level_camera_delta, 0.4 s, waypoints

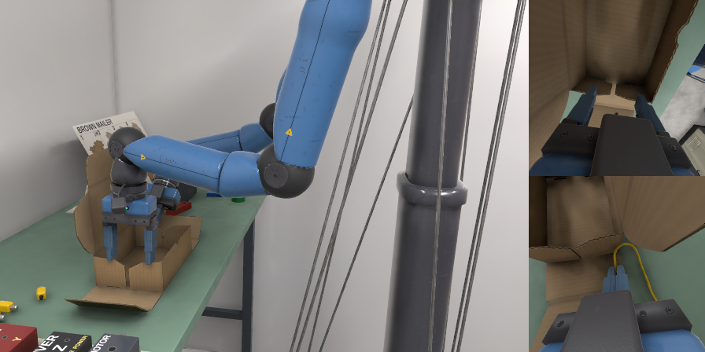R -289 452 1182, -21 76 -61, -98 -14 15, 3. L -259 400 908, -2 100 0, 99 2 -14, 71. Base. Camera 478, 1 24 97, 100 -3 0

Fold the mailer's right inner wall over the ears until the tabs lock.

R459501505499518506501 L499514499500500499502 B500500500
